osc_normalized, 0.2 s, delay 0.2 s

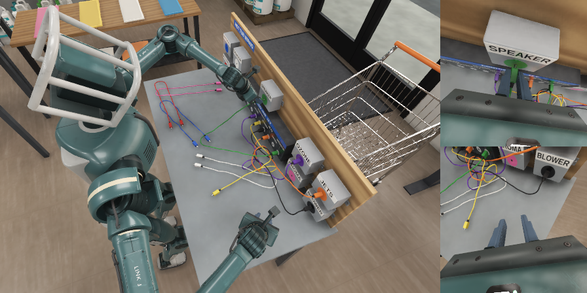R 428 -335 999, 50 41 -76, 64 -77 0, 32. L 625 140 1064, 65 0 -76, 0 -100 0, 14. Base. Camera 188 -544 1824, 20 54 -82, 94 -34 1

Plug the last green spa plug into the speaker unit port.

[0.000, 0.000, 0.000, 0.000, 0.000, 0.000, 0.42, 0.039, 0.001, -0.003, 0.000, 0.000, 0.000, 1.00, -0.003, 0.000, 0.001]
